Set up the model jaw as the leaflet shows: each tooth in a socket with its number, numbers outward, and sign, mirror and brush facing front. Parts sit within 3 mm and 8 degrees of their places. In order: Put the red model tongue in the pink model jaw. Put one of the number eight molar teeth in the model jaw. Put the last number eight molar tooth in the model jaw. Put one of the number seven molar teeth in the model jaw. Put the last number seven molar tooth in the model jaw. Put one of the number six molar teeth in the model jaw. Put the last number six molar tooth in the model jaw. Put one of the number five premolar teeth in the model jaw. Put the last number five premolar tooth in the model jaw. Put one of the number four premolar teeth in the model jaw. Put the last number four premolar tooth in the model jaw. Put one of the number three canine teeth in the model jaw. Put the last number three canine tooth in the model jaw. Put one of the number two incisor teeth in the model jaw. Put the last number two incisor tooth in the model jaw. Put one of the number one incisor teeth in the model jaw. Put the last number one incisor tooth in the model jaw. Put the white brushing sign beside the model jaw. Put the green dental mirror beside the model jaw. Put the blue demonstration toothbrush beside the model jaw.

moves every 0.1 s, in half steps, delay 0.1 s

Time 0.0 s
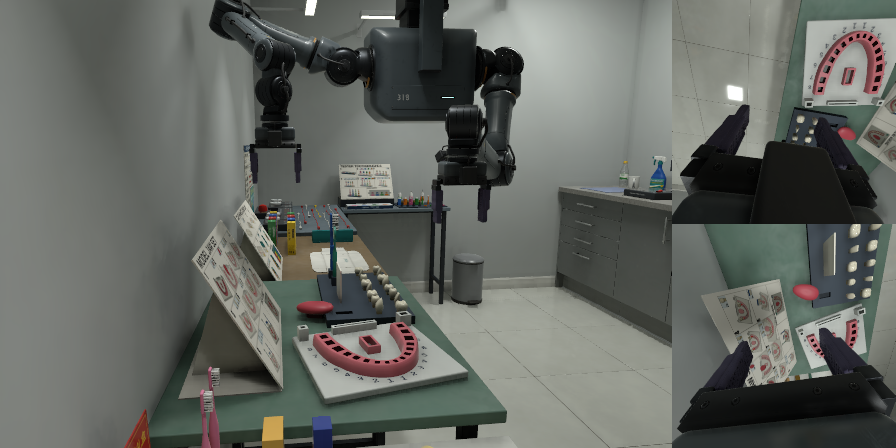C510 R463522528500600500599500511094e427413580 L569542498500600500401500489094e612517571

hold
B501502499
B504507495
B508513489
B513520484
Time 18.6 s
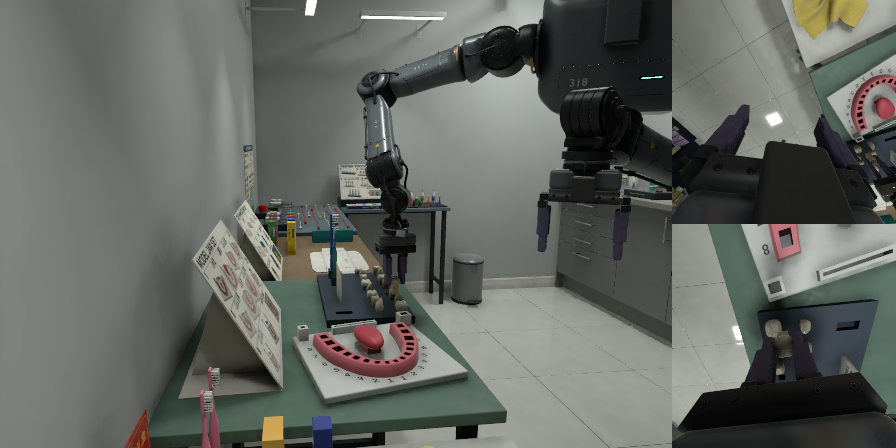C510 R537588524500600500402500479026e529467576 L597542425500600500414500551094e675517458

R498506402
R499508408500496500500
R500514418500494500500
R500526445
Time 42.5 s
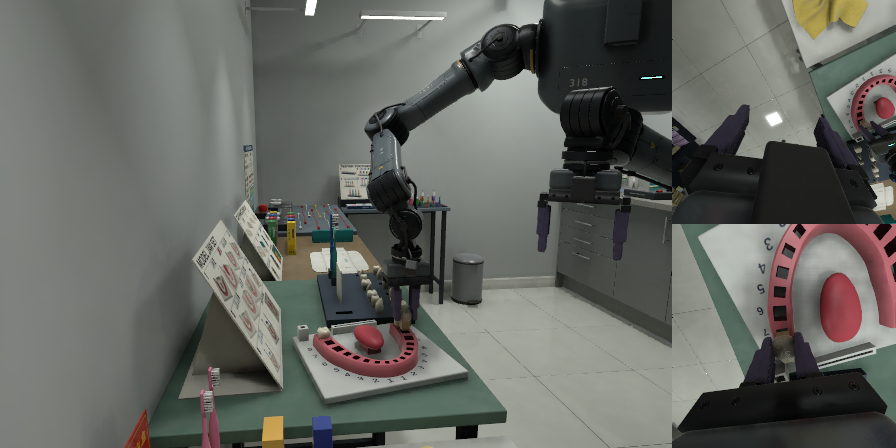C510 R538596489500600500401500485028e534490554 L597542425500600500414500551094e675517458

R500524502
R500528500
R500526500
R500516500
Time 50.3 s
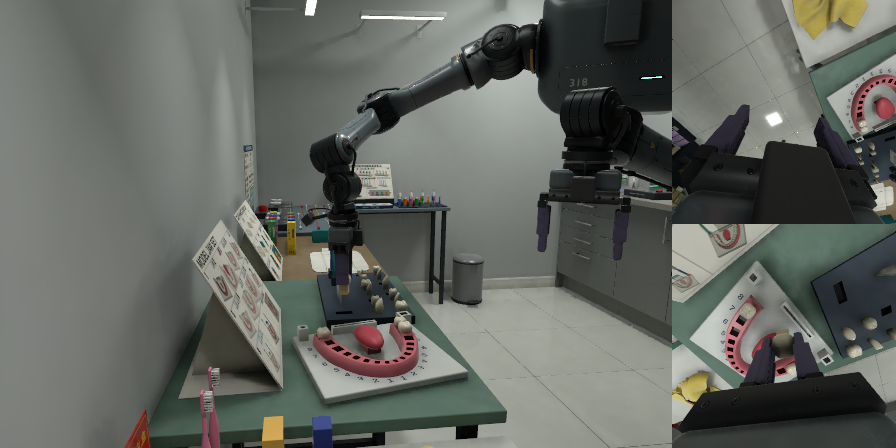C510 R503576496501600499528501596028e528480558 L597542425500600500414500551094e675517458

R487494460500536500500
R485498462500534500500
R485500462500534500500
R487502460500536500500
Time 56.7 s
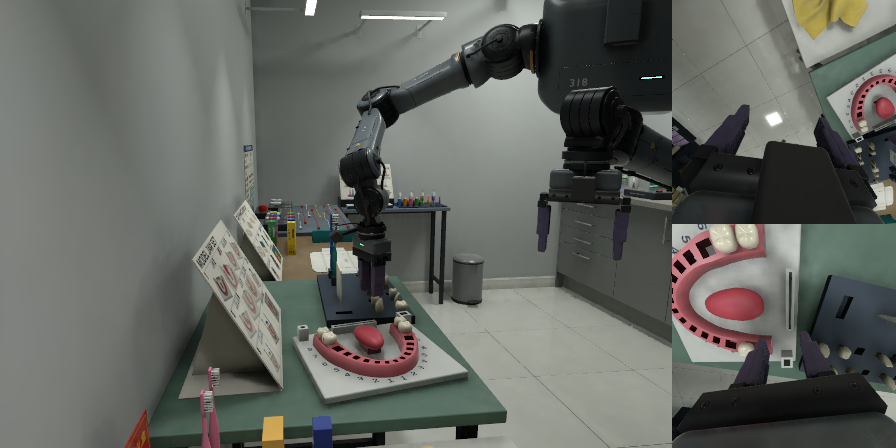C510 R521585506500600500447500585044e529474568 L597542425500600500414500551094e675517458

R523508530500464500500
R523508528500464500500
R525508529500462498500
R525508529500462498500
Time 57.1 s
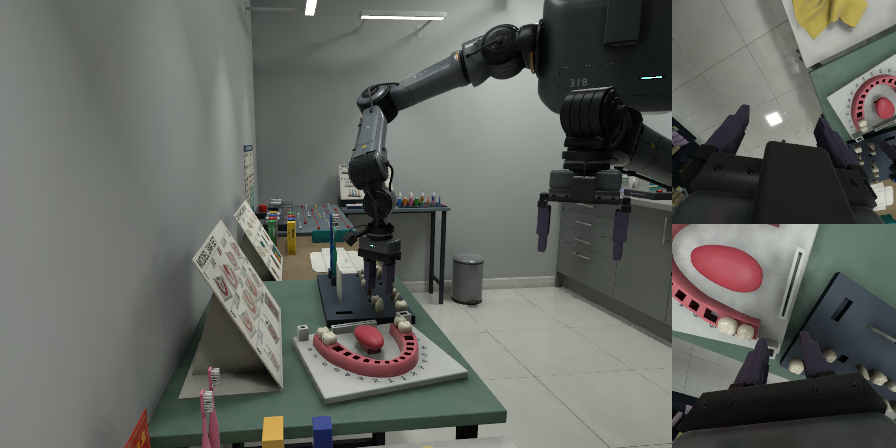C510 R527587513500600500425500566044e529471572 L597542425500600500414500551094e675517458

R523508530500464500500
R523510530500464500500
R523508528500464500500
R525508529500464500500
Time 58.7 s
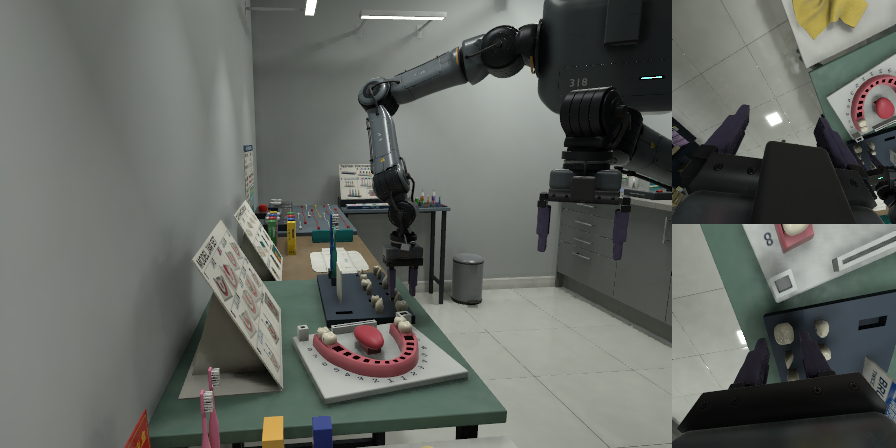C510 R542597531500600500401500489044e530469577 L597542425500600500414500551094e675517458

R502540500502500498500
R500530498502498498460
R498518498500500500460
R498508500500500502460
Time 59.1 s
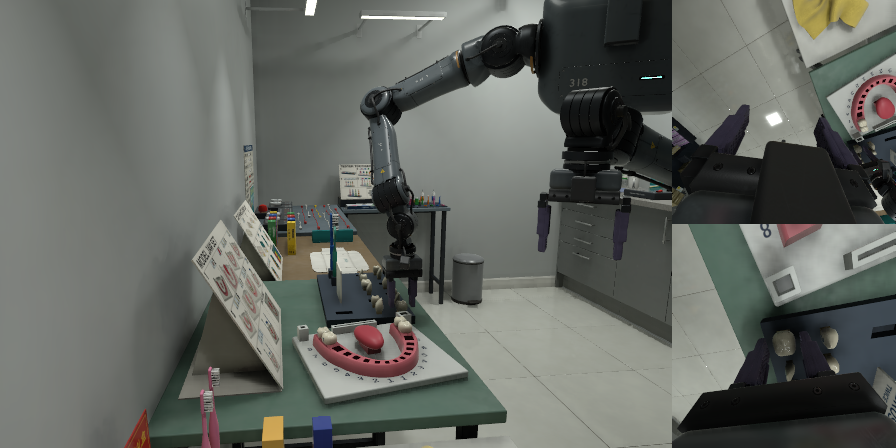C510 R542605531501600501401501489044e532475576 L597542425500600500414500550094e675517458

hold
R500500500500500500464
hold
hold
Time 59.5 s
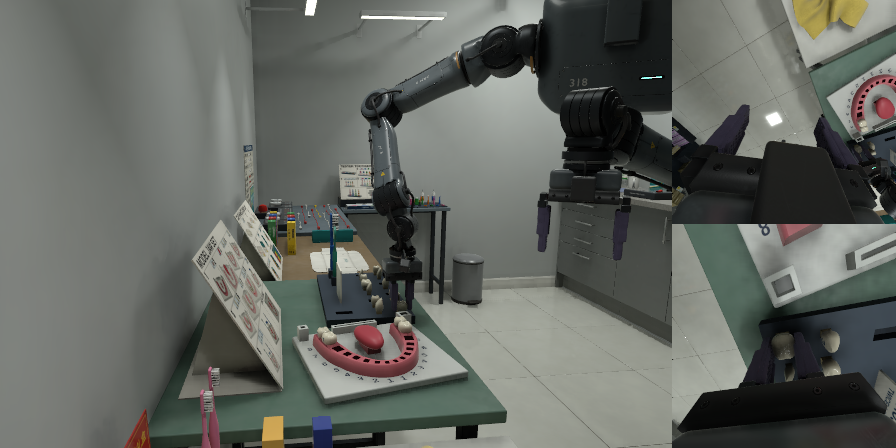C510 R542605531500600501401500489029e532475576 L597542425500600500414500551094e675517458

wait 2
R500468500
R500434498
R499416496
R502410489500502498500
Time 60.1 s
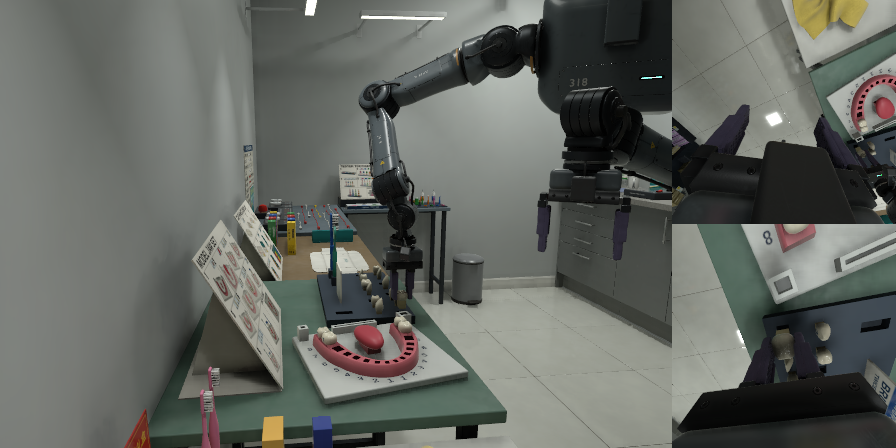C510 R542593531500600501401500489029e530466578 L597542425500600500414500551094e675517458

R504410472500504498500
R506414455500504500500
R512432434
R514450417502504500500
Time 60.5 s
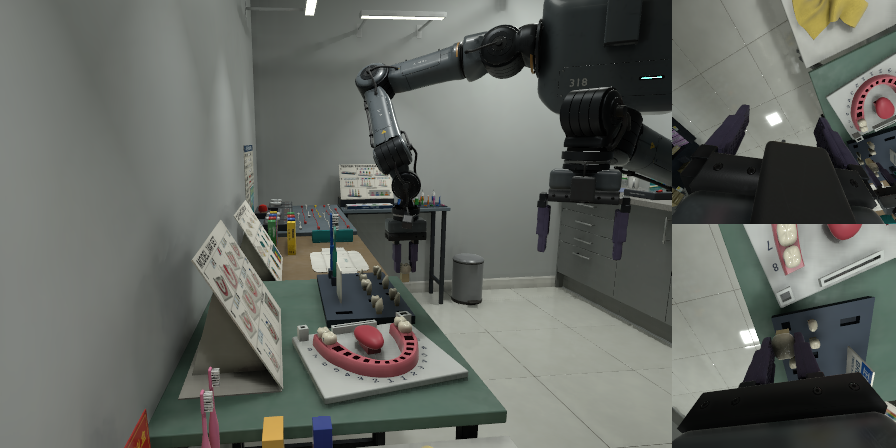C510 R543575521500600500400500491029e528459578 L597542425500600500414500551094e675517458

R513464405
R510474399500502500500
R502480399500504500500e498562427
R492482403e496544419
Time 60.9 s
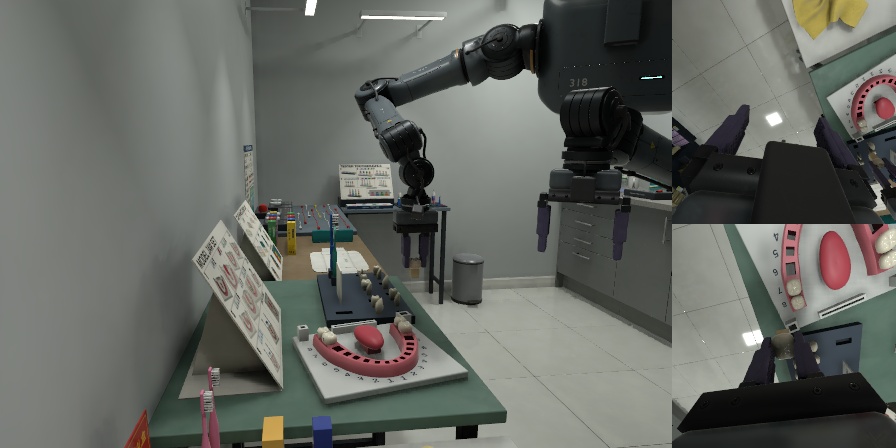C510 R545568499501600500400501494029e527472565 L597542425500600500414500551094e675517458

R481490416500502500500e493522424
R475506436500502500500e494510438
R477540454500504502500e501520452
R484572467
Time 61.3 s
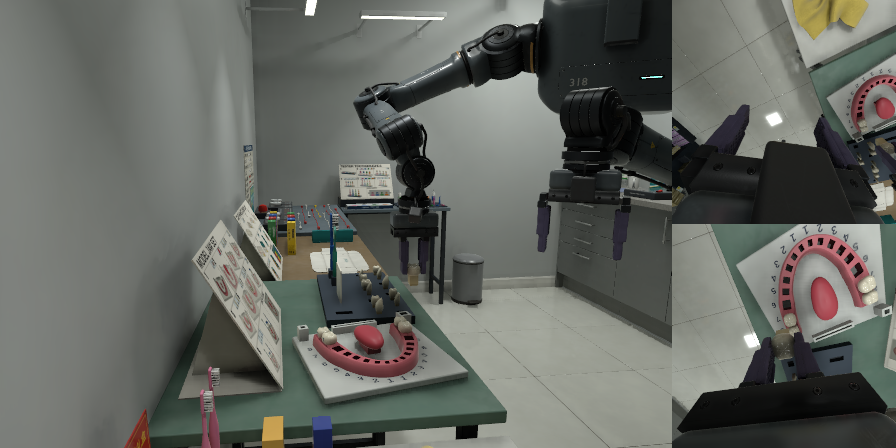C510 R540571484500600501400500496029e526477550 L596542425500600500414500551094e675517458

R492590481500502500500
R494596491498504500500
R495584497
R498566500
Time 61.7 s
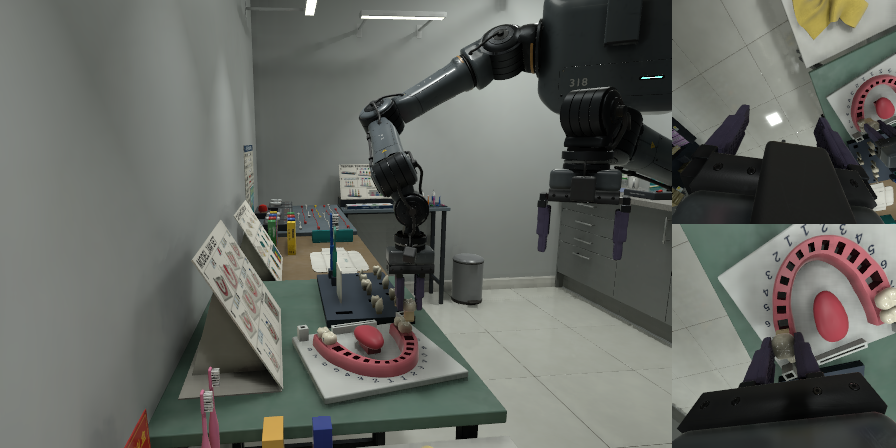C510 R539590481501600501400501498029e530486545 L597542425500600500414500551094e675517458

R500536502
hold
R498500500
hold
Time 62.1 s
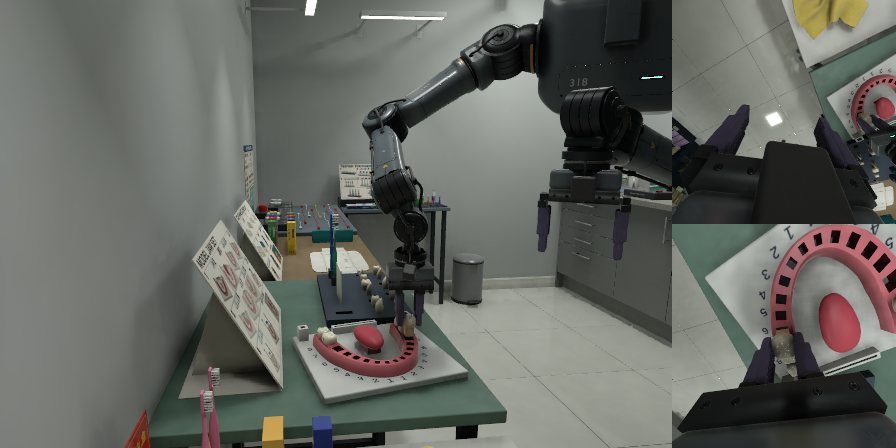C510 R539595481500600500400500498029e531488544 L597542425500600500414500551094e675517458

hold
R502504500
R502510502
R500518502
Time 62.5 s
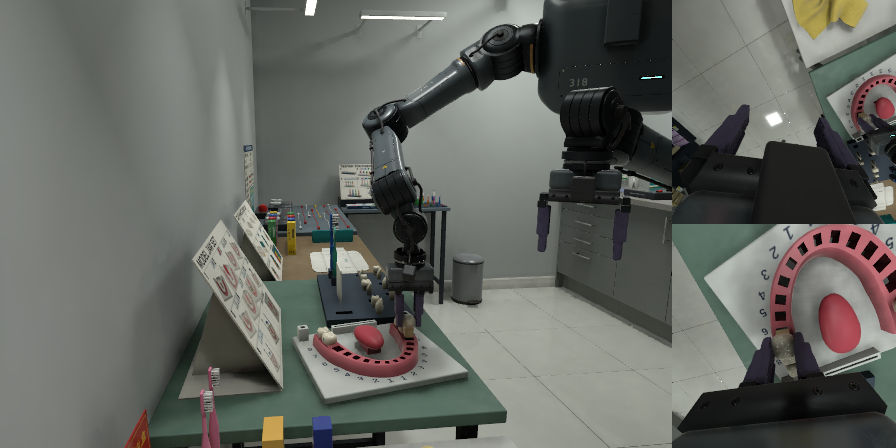C510 R539596481500600500400500498029e532488544 L597542425500600500414500551094e675517458

R500524500
R500528500
R498528500
R498516500
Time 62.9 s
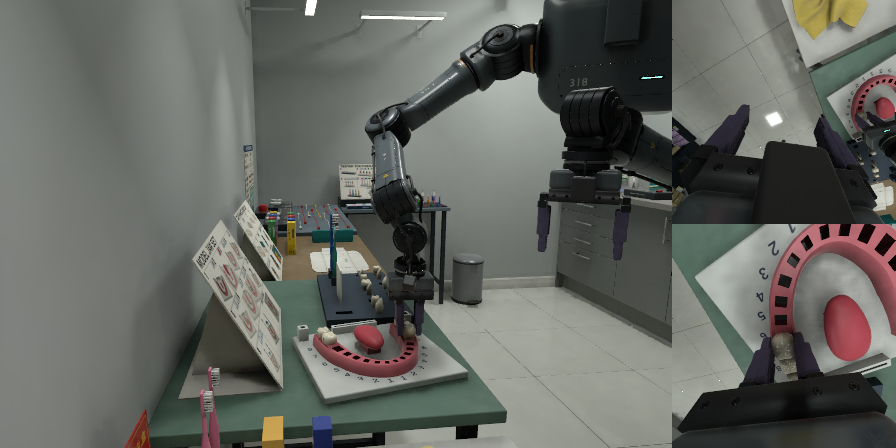C510 R539602481501600501400501498029e533491543 L597542425500600500414500551094e675517458

R498504500
hold
hold
R498502500500500500514
R498502500500500500513
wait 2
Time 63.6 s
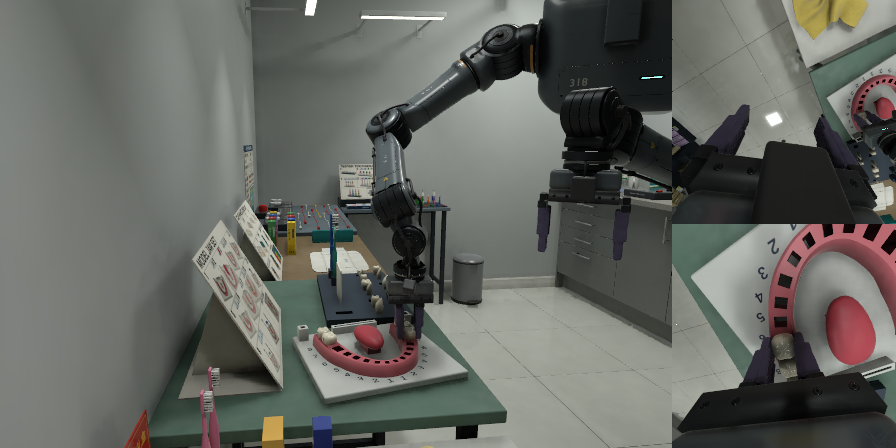C510 R539602481501600501400501498034e533491543 L597542425500600500414500551094e675517458

R502500500
hold
hold
hold
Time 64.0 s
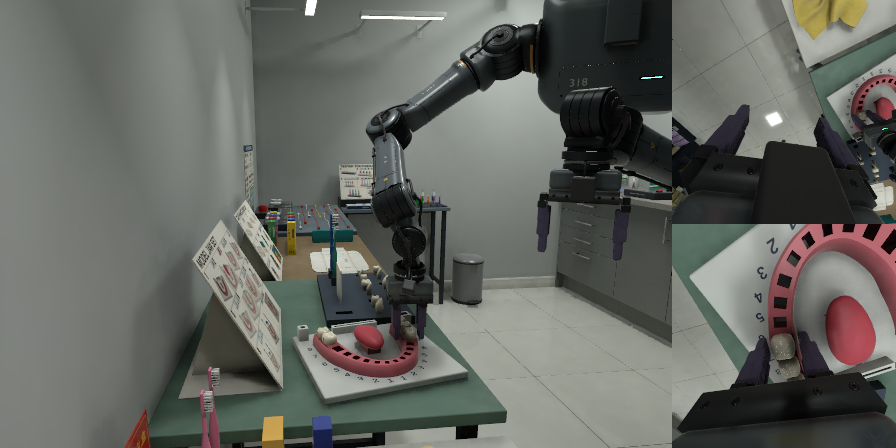C510 R539603481500600501400500498042e533491543 L597542425500600500414500551094e675517458

R500472500
R500446502
R494442512
R494454526502500500503
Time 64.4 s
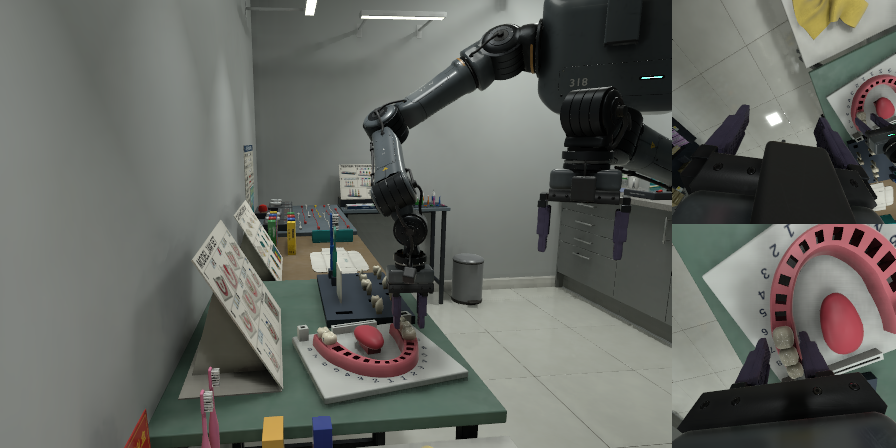C510 R539593482500600500400500498042e531487546 L597542425500600500414500551094e675517458

R490472556
R486488581500498500500
R483498598500496500500
R482502601
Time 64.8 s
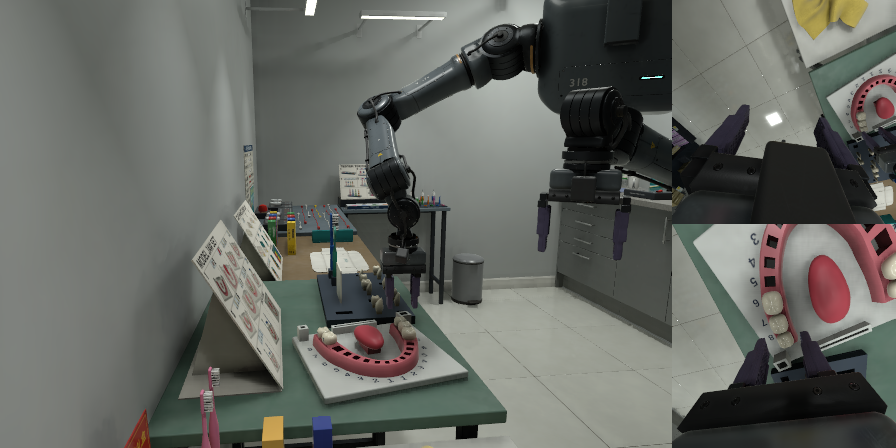C510 R536589499500600501400500497045e528478559 L597542425500600500414500551094e675517458

R481504599500498500500
R481504599500496500500
R480504599
R480504601500498500500
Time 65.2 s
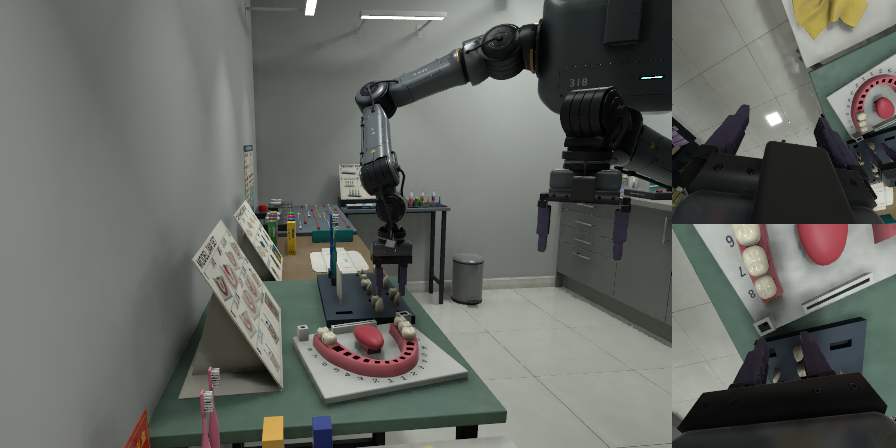C510 R532590521500600501400500495045e528467573 L597542425500600500414500551094e675517458

R482504601500496500500
R482504601
R481504599500498498500
R482504601500496500500
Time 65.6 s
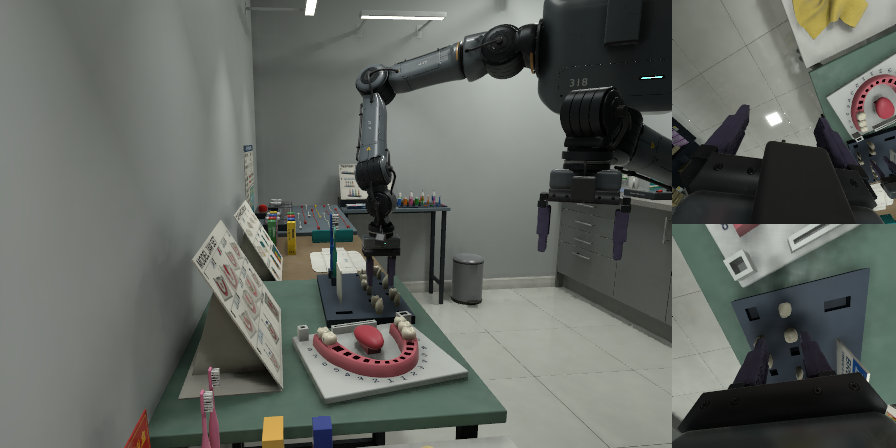C510 R528591544500600501400500492045e528456580 L597542425500600500414500551094e675517458

R481504599
R481504599498498500500
R481506599
R481508595500496500500
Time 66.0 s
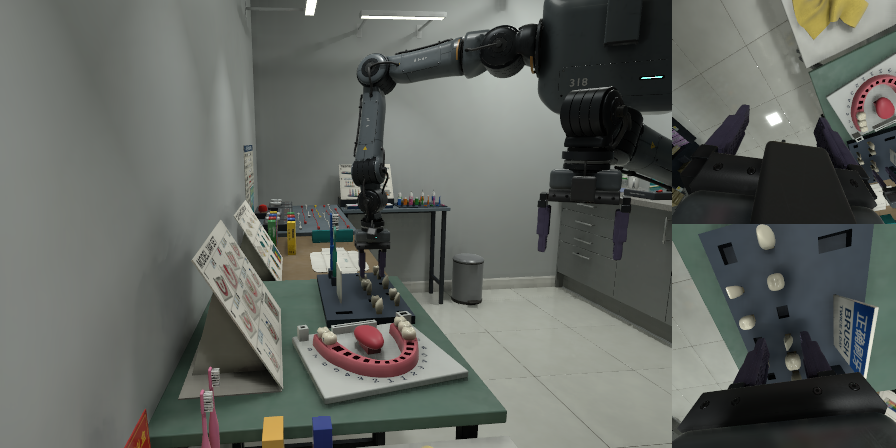C510 R523592566500600501400500490045e529449584 L597542425500600500414500551094e675517458

R486516575
R491522549
R497516523
hold
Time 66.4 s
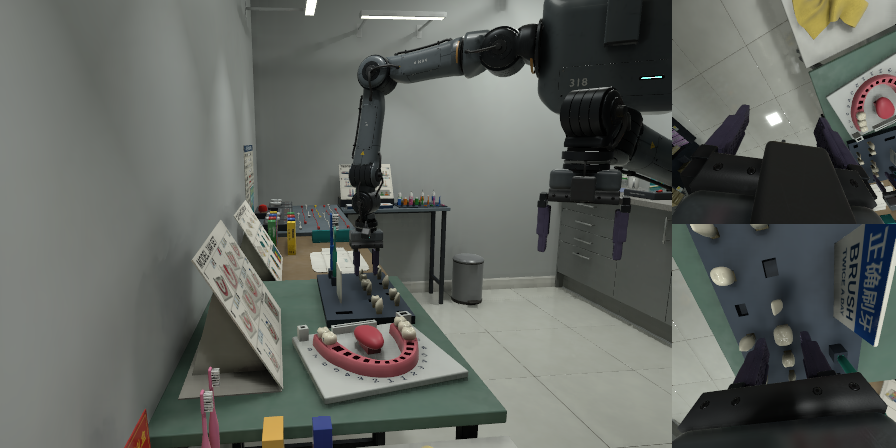C510 R521596578500600501401500489045e530451584 L597542425500600500414500550094e675517458

hold
hold
R502522500
R502544500
R504544499
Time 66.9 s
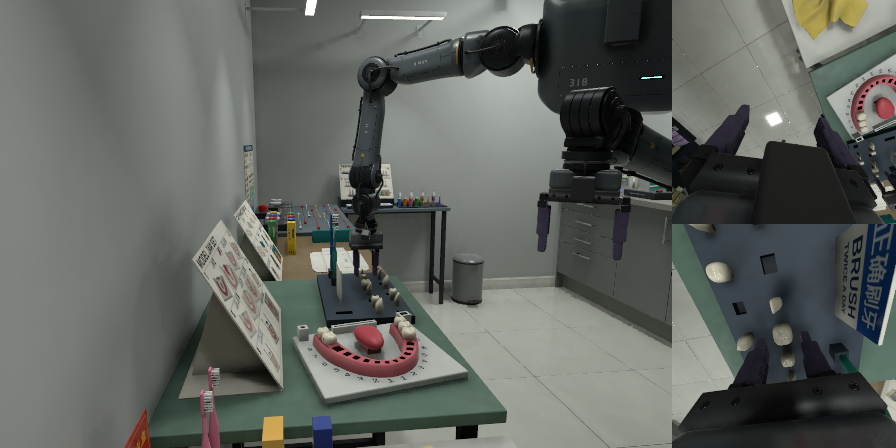C510 R521599578500600501401500489045e530456584 L597542425500600500414500551094e675517458

R502530500500500500460
R498516500500500500460
R500508500500500500460
R500502500500500500462
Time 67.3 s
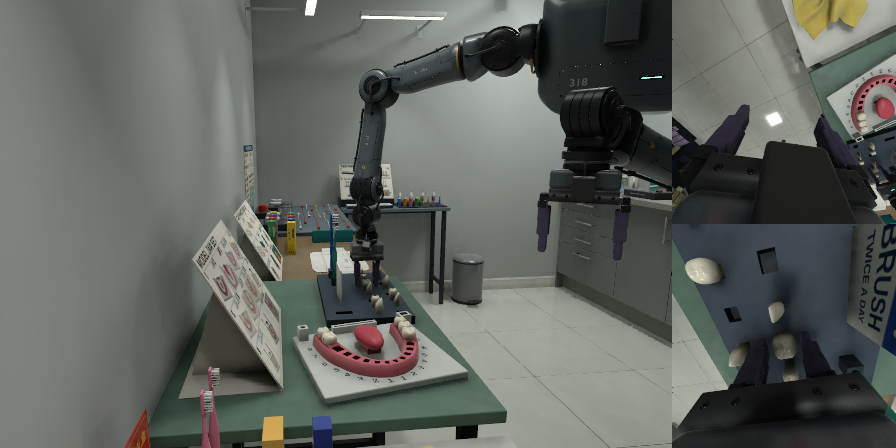C510 R522605578500600500401500489031e531461583 L597542425500600500414500551094e675517458

hold
hold
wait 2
R500468500
R499438496500502500500
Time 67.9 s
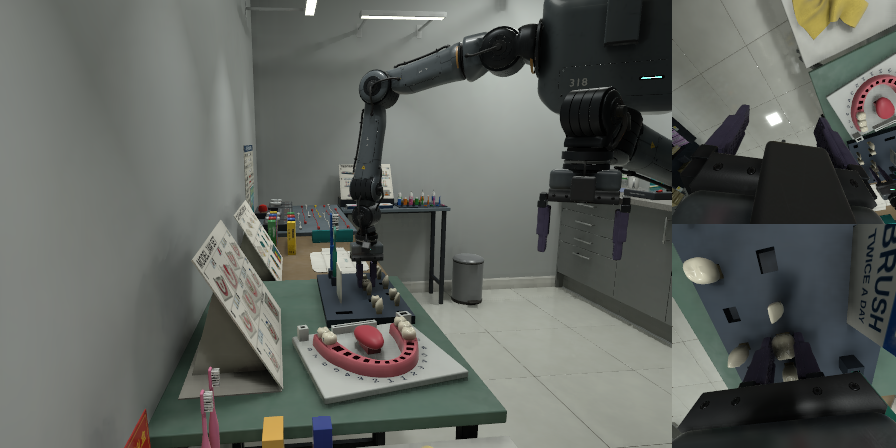C510 R522603578500600501401500489029e530458584 L597542425500600500414500551094e675517458

R494430485500514500500
R495438468500526500500
R491450453500532500500
R489462445500536498500
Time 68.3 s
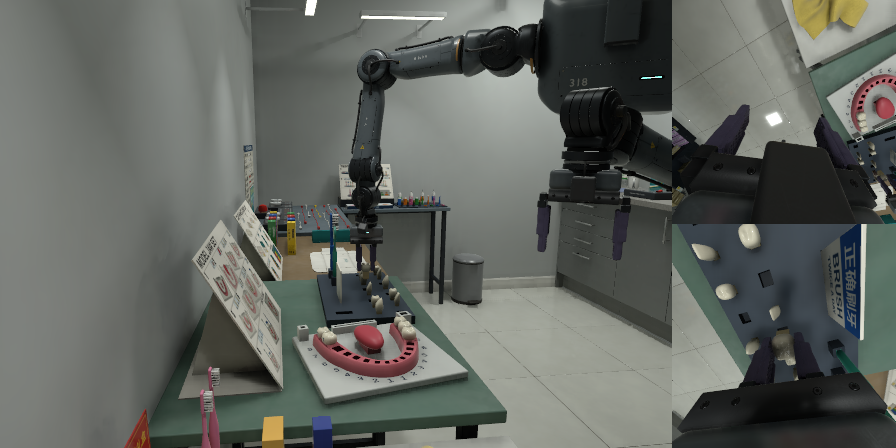C510 R520589571500600501400500506029e529445584 L597542425500600500414500551094e675517458

R488472439500538498500
R488476437500536500500
R487480435500536500500
R489480435500536500500
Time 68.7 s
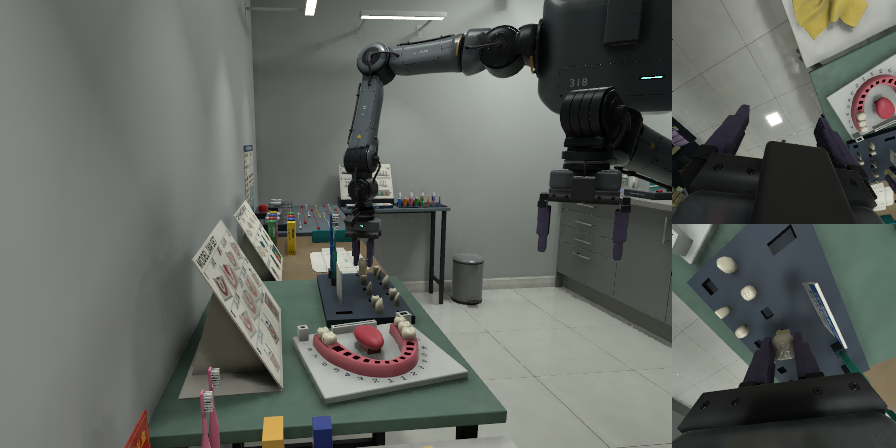C510 R518583558501600500406500534029e529444584 L597542425500600500414500551094e675517458

R489480433500536500500
R487480433500538500500
R487480435500538500500
R487480435500536500500
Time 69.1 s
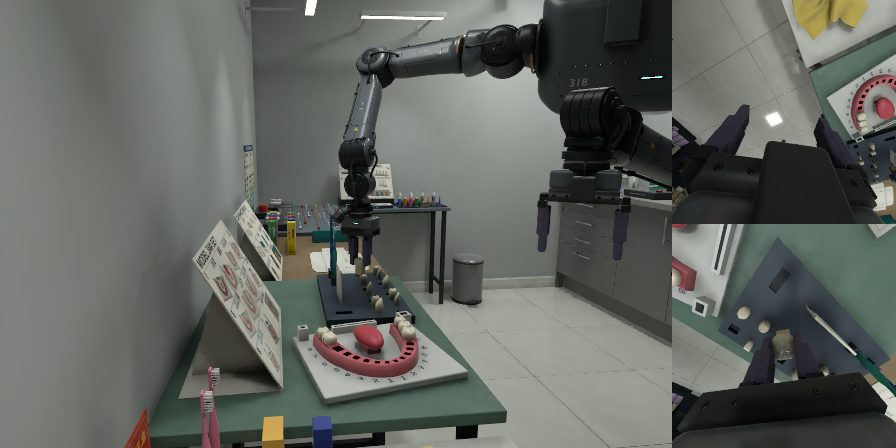C510 R515578543500600500420500560029e528446582 L597542425500600500414500551094e675517458

R487480435500536500500
R487478435500536500500
R487478435500536500500
R487480435500536500500
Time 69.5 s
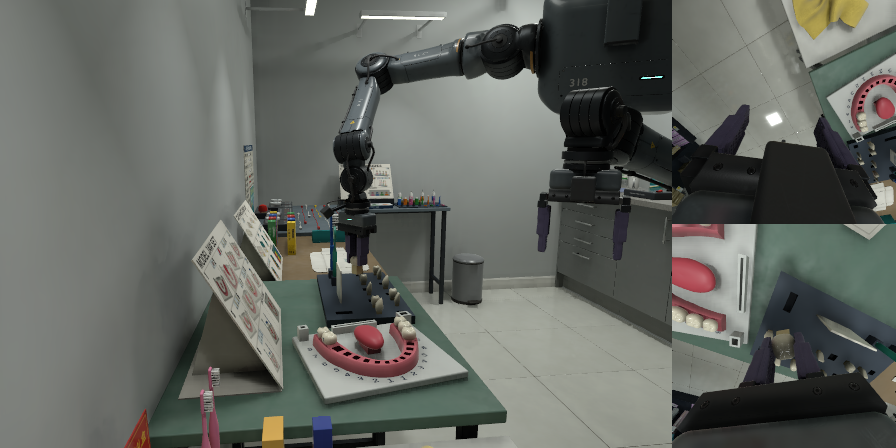C510 R512574528500600500440501580029e527452579 L597542425500600500414500551094e675517458

R487480435500536500500
R487480435500536500500
R487480435500536500500e492532465
R489480435502536500500e491528461
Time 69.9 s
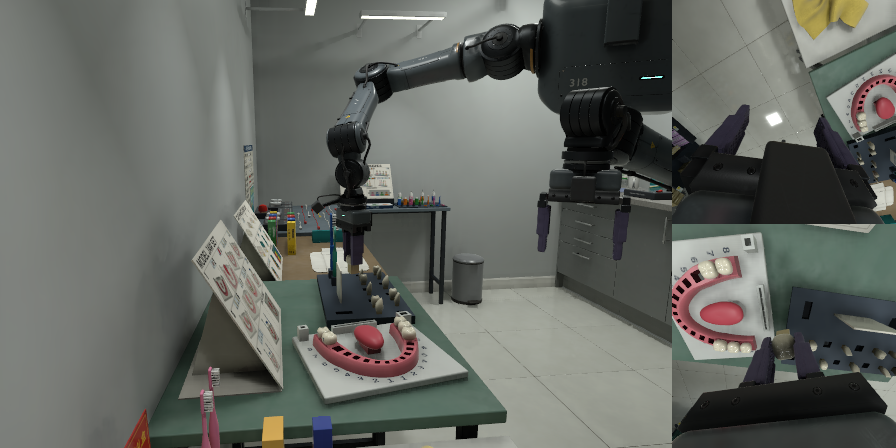C510 R509569514501600499465501594029e526459573 L597542425500600500414500551094e675517458

R487478433500538500500
R487480435500538500500
R487480435500536500500
R489480433500536500500
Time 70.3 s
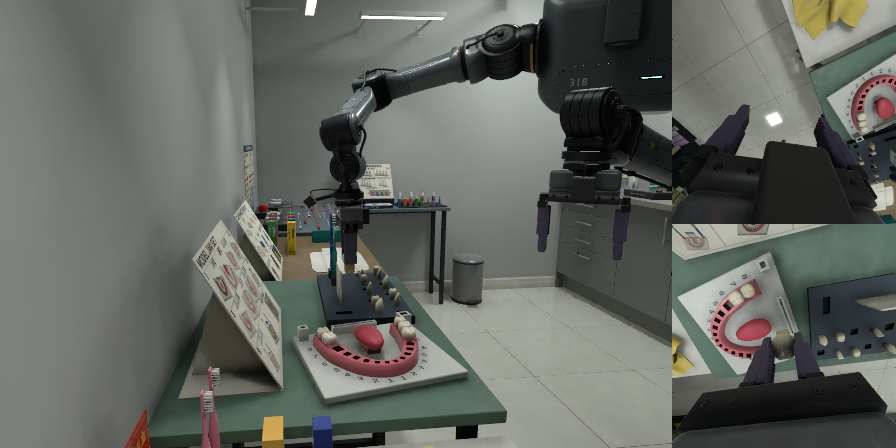C510 R506564499501600499493501600029e524465564 L597542425500600500414500551094e675517458

R487480435500536500500
R487482435502536500500
R489490433500536500500e496512435
R489500433500536502500e495500433
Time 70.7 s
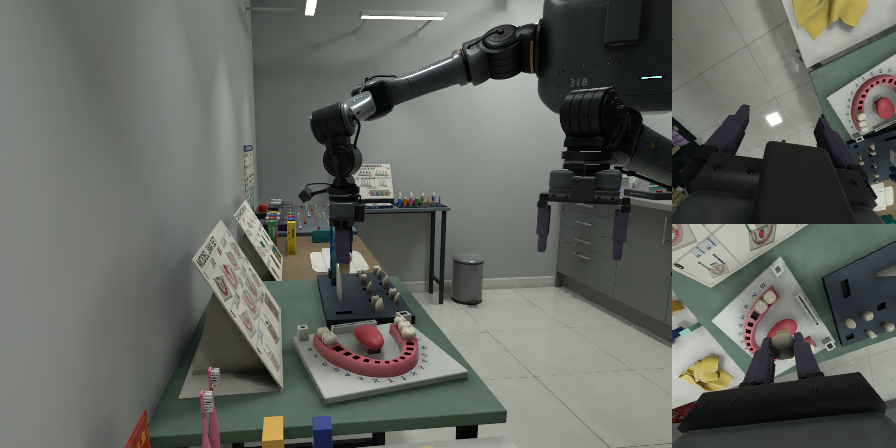C510 R504561484501600499522500598029e523470551 L597542425500600500414500551094e675517458

R486518440500536502500e501512434
R488536447500536500500e509524439
R493552461500536500500
R495558468500536502500
